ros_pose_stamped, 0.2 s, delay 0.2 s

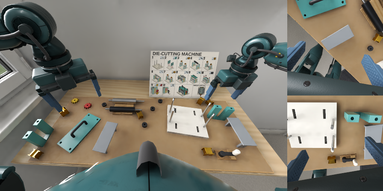R 443 -318 213, 0 1 -100, 9 -100 -1, 110. L 341 219 285, 0 0 -100, 58 -81 0, 110. Base. Camera 111 3 540, 71 2 -71, 3 -100 0
right_pose: {position: {x: 0.4433, y: -0.3175, z: 0.2133}, orientation: {x: -0.999, y: -0.047, z: 0.002, w: 0.005}}
right_gripper: {position: 0.1100}
left_pose: {position: {x: 0.3411, y: 0.2188, z: 0.2847}, orientation: {x: -0.952, y: -0.305, z: -0.002, w: 0.002}}
left_gripper: {position: 0.1100}
base: {forward: 0.0000, left: 0.0000, turn_left: 0.000}

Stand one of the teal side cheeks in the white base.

right_pose: {position: {x: 0.4646, y: -0.3875, z: 0.1674}, orientation: {x: -0.998, y: 0.065, z: 0.002, w: 0.003}}
left_pose: {position: {x: 0.3348, y: 0.3132, z: 0.2421}, orientation: {x: -0.889, y: -0.457, z: -0.002, w: 0.003}}
base: {forward: -0.0001, left: 0.0002, turn_left: 0.000}
